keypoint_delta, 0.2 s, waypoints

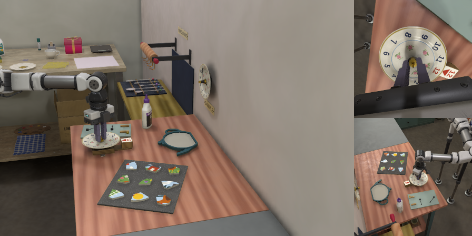R -287 688 1406, 0 100 -2, 65 1 76, 17. Base. Camera 744, 0 39 92, 100 -1 0

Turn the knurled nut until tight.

R500501501498500511505500489 B500500500
